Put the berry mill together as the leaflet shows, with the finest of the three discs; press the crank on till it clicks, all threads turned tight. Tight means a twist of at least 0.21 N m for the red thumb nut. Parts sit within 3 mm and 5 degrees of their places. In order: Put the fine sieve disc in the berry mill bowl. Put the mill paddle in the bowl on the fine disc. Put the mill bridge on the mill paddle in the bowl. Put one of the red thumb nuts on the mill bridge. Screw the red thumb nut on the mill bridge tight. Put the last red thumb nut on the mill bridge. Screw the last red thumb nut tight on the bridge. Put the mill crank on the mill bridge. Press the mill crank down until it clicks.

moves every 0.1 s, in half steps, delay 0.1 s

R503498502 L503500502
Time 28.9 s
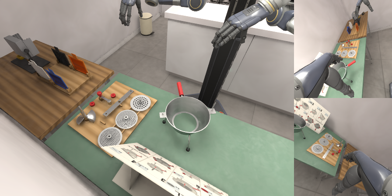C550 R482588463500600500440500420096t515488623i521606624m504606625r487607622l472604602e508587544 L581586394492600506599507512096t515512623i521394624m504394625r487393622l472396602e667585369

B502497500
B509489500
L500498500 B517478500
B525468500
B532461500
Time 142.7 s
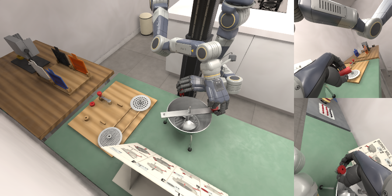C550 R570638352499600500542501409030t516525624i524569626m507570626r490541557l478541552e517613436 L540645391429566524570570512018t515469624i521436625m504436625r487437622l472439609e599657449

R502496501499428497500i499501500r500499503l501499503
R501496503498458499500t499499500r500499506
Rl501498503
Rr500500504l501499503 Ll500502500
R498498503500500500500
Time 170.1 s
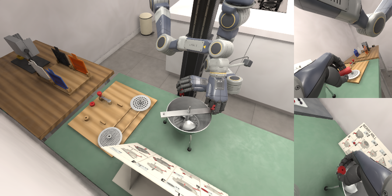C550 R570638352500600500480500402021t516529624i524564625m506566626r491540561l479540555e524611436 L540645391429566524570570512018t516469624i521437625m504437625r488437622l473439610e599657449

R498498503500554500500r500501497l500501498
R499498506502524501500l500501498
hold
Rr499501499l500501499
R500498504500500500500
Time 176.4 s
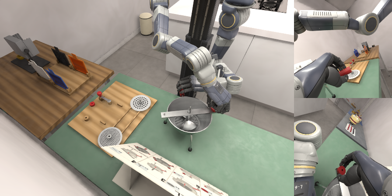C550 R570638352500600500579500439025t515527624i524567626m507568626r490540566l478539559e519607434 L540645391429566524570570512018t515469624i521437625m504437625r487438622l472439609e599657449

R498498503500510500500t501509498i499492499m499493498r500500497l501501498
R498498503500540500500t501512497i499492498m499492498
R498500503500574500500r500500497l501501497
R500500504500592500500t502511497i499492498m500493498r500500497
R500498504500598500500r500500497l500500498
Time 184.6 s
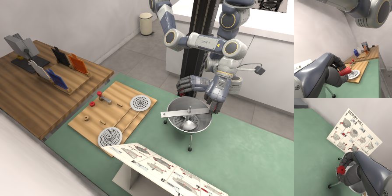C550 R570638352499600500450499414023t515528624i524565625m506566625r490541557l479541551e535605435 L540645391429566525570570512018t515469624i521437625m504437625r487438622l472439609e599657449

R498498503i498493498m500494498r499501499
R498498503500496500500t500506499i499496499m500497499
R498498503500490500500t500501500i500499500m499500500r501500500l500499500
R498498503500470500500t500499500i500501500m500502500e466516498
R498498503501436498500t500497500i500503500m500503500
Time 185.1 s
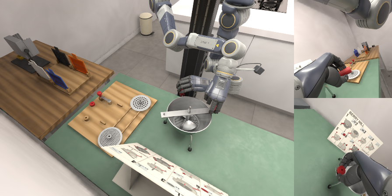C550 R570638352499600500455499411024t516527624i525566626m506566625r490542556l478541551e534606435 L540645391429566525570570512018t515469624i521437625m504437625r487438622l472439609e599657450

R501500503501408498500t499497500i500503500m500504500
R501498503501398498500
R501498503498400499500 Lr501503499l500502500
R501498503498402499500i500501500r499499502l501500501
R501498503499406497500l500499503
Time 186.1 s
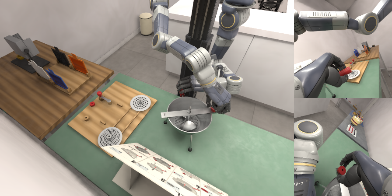C550 R570638352500600500582500442031t515524624i524570626m507570625r490540562l478539557e519607433 L540645391429566524570570512018t515469624i521437625m504437625r488438622l472439609e599657449

Rr500500502l501500502
R498498503500502500500t500505500i500494500m500495500r500500503
R498498503500504500500
R499500502500506500500i500494500m500495500
R499500502500508500500t499504500i500499499m500500499
R498500503500508500500t500502499i500497499m500498499
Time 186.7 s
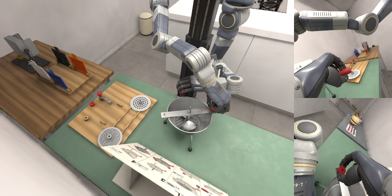C550 R570638352501600500580500440024t516527624i524565626m507567626r490540566l479539560e518607433 L541645391429566524570570512018t515469624i521437625m504437625r488438622l472439609e599657449

R498500503500506500500t500507498i499496499m499496498r500501499l500500499
R498498503499520502500t501511497i499493499m499492498r500500497l500500497
R498498503499554502500t501512497i499493498
R498500503500582500500t502511497i499493498r500500497e491526511
R500500504500594500500r500500497l501501498
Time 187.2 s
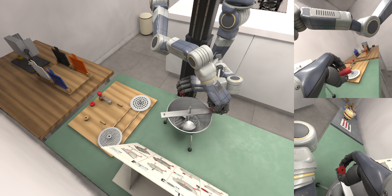C550 R570638352500600500565500424021t515529624i524564626m506567625r490540563l479539557e517611435 L541645391429566524570570512018t515469624i521437625m504437625r488438622l472439609e599657449

R500500504500598500500l501501498 Lt500489497l501502499
R500498504500600500500r500500497l501501498
R498498503500598500500r500500497l500500498
R498498503500588500500
R498498503500568500500r500501497l500500498
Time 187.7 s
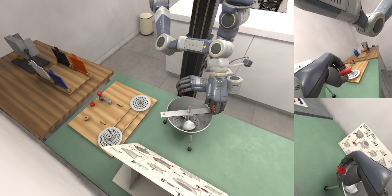C550 R570638352500600500480500402021t516529624i524564625m506566625r490540560l479540554e526610435 L540645391429566525570570512018t515469624i521437625m504437625r488438622l473439609e599657450

R500498504500538500500
hold
R497498505t500511497r499501499l500501499
hold
R498498503500498500500t500507499i499495499m500496499r500501500
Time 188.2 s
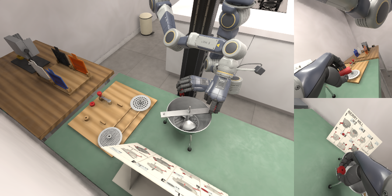C550 R570638352500600499450499413021t516529624i524564625m506566625r490541557l478541552e534605435 L540645391429566525570570512018t515469624i521437625m504437625r488438622l473439609e599657450

R498498503500492500500t500502500i500499500m500499500r501500500l500499500
R498498503503480499500t500499500i500501500m500501500
R500500504503456499500t500498500i500502500m500503500r500499500
R500500504500434500500t499497500i500503500m500504500
R498500503500426500500e440530503
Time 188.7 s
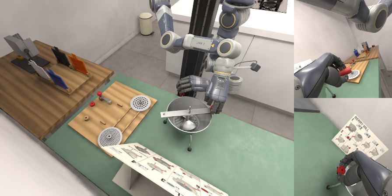C550 R570638352500600500472500404026t517527624i524567626m506568626r491541557l478540552e530608435 L540645391429566525570570512018t515469624i521437625m504437625r488438622l473439609e599657450

R498498503501428498500
R501498503501436498500
R501498503498446499500
R499498502498454499500i500501500r500500502l501500502
R497498501500464500500t499499500r500500504
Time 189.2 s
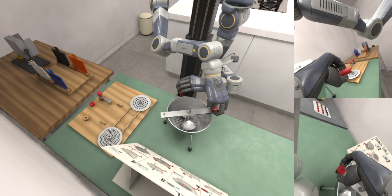C550 R570638352500600500531500405030t516525624i524569626m506571626r490540557l478540552e518613436 L540645391429566524570570512018t515469624i521437625m504437625r488438622l473439609e599657449

R497498501500480500500r500499504l501499505
R498498503t499499500r500500506l500499503
Lm501502500r500503499l499501500
Rl500500502
Rt500505500i499493499m500494499r499500503l500500503
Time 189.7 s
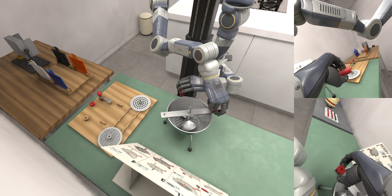C550 R570638352500600500543500410031t515524624i524570626m506571626r491540564l479539556e517613436 L540645391429566524570570512018t515469624i521437625m504436625r488438622l472439609e599657449

hold
Ri500493500m500494500
Rt499500500i500499500m500495500
Rt500510497i499494498m500496498r500500499 Ll501502500
Rt502524492i498488496m500491495r500500497l501500498
Rt504534486i497482494m499486493
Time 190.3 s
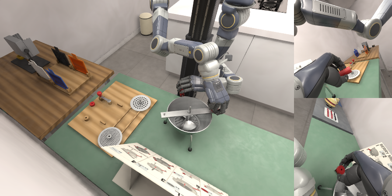C550 R570638352500600500543500409023t515528624i524566626m506565625r490540566l478539559e517613436 L540645391429566524570570512018t515469624i521437625m505436625r487438622l472439609e599657449

Rt503525491i498486495m499489495r500500497l501501497
R501498503500506500500r500500497
R501498503500526500500t504523492m500490496l501501498
R501496503500546500500i498486496r500500497l500500498
R501498503500554500500l500500498
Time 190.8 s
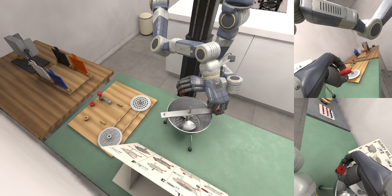C550 R570638352500600500530500405020t514530624i524566625m506564624r490540562l479540555e517613436 L540645391429566524570570512018t515469624i521437625m505437625r487438622l473439609e599657449

R501498503500554500500t504525491r500501497l500500498
R501498503500552500500t505528489i497484495m500488495r500501497l500501498
R499498502500552500500t505531487i497482494m500486494l500501498
R499498502499554502500t506533485i497481493m499485493r500501498l500501498
R498498503499552502500
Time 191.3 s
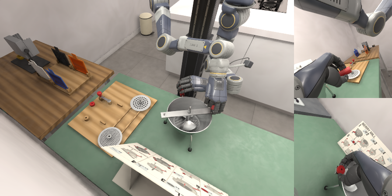C550 R570638352500600500480500402020t514530624i524565625m507564624r490541558l478541552e525611435 L541645391429566524570570512018t515469624i521437625m505437625r487438622l472439609e599657449

R500498504498546499500r500501499
R498496503500538500500r500501499
R498496503500520500500
R498496503500506500500
Rt509533485i496481493r500501499
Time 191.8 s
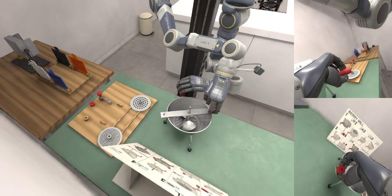C550 R570638352500600500451500413019t513530624i525565625m505564625r490542556l478541551e534605435 L541645391429566524570570512018t515469624i521437625m505437625r487438622l473439609e599657449

hold
hold
hold
hold
R501494503
hold
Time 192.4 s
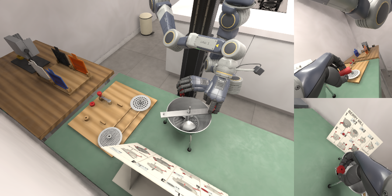C550 R570638352500600500451500413020t514530624i524565625m505564624r490543556l478541551e534605435 L541645391429566524570570512018t515469624i521437625m505437625r487438622l472439609e599657449

Lt501489497m500503499
hold
Rt508530487i497482493m500487494
R500496504500500500500t504514496i498492498m500494498
R500496504500496500500t500499500i500501500m500501500
R500496504500494500500t500498500i500502500m500502500
R500496504500494500500t500498500i500503500m500503500
R500496504500492500500t500497500i500503500m500503500
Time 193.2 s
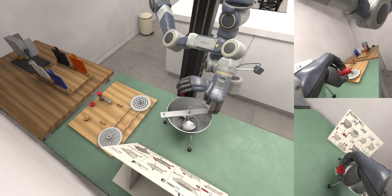C550 R570638352500600500453500412024t514528624i524567626m505566625r490543556l478541551e533605435 L541645391429566524570570512018t516469624i521437625m505437625r487438622l473439609e599657449

R498500503500488500500t501495500i500504500m500504500r500499502l500499502
R498500503500466500500t501496500i500502500m501502500r500498506l501497503e465516500
R499500502500440500500r500499505l501498505
R498500503500430500500t501500500m501501500r500499503
R498498503500434500500r500498503
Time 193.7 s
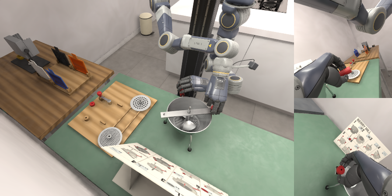C550 R570637352500600500479500402032t514523624i524571626m506570625r490541560l479539554e526609435 L541645391429566524570570512018t516469624i521437625m505437625r487438622l473439609e599657449

R499498502498444499500r500498504l500500502
R500500500500456500500
R500498500500472500500l500500502
Rr500501501
Rr500501501l500500502
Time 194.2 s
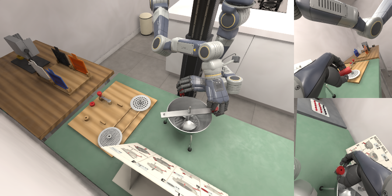C550 R570637351500600500526500404033t515523624i524571626m506571625r490539565l478539558e519613436 L540645391429566524570570512018t516469624i521437625m505437625r487438622l473439609e599657449

hold
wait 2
R499500502
hold
hold
R501498506i500497500m500499501
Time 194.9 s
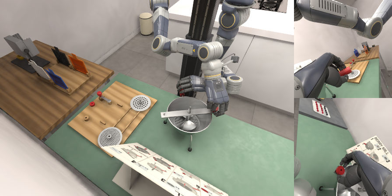C550 R570638351500600500526500403033t515523624i524571626m506571625r490540566l478539560e519613436 L540645391429566524570570512018t516469624i521437625m505437625r487438622l473439609e599657449

R503498507t500504501i500494500m500496501
R501500506t500504500m500495500
R501500506500504500500t500504500i500494499m500494499
R500498504500522500500t500501500i500494500m500494500
R501498503500544500500i499499500m500499500
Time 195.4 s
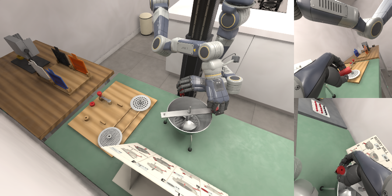C550 R570638352500600500523500403025t515526624i524565626m506566625r490540566l478539560e519613436 L540645391429566524570570512018t516469624i521437625m505437625r487438622l473439609e599657449

R501498503500554500500t502514496i498493498m500494497r500500499l501500499
R498500503500556500500t503528491i497488496m499488494r500500497l501500497
R498500503500556500500t505536484i497483493m499482491
R495498504499554502500t506534486r500500497
R495498504499550502500i497483494m499480491r500500497l501501497
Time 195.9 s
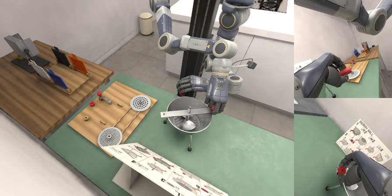C550 R571638351500600500473500404020t512529624i524563625m507566625r490540563l479539557e527610435 L541645391429566524570570512018t516469624i521437625m505437625r487438622l473439609e599657450

R495498504500542500500t508533486
R495498504500526500500m498479491r500500497
Rt511534486r500500497l500500498
hold
Rt512534485m500480491r499501497l500500498
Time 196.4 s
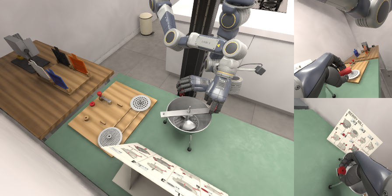C550 R571638351500600499450499413019t511529624i524562625m505565625r491540559l479540553e534605435 L540645391429566525570570512018t516469624i521437625m505437625r487438622l473439609e599657450

R498498503500500500500
hold
Ri497483493r500501499l500501499
hold
hold
Rt512534485r500502499l500501499
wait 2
Rt512533486i497484494m500481492
R498498503500498500500t506516495i498492497m500491496
R497498505502494501500t500499500i499500500m500499500
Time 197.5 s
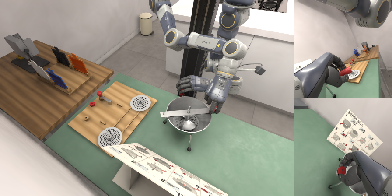C550 R570638351500600499450499413019t512530624i524562625m505565625r490543556l478542551e534605435 L540645391429566524570570512018t516469624i521437625m505437625r487438622l473439609e599657450

R497498505503494499500t500498500i500502500m500501500
R497498505501494498500t500497500i500502500m500502500 Lm499503498r500502499l499502499
R497500505500490500500t500497500i500503500m500503500
R498500503500484500500t501495500i499506500m500505499r500499502l500498502
R501498503500458500500t502496500i499506499m501504499r500499504l501498505
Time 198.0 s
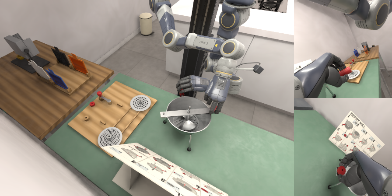C550 R570638352500600500456500410026t512526624i525566626m505568626r490543556l478542551e532606435 L540645391429566525570570512018t516469624i521437625m504437625r487437622l472439609e599657450

R501498503500434500500t503498501m501501500r500497505l500499504
R498498503500430500500i500501500m501499500r500498506l500499503
R498498503500438500500r500500504l500499504
R498500503500448500500r500500504l501499504
R495498504498460499500i500499500l501500504
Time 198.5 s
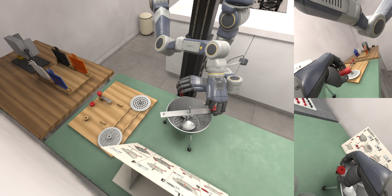C550 R570638352500600500507500400033t514523625i524571625m506571625r490540563l478539556e522613436 L540645391429566524570570512018t516469624i521437625m504437625r487437622l472439609e599657449

R495498504499478497500r500500502
R498498503501492498500
Rr500500501
hold
Rt501506499i500496500m500496500
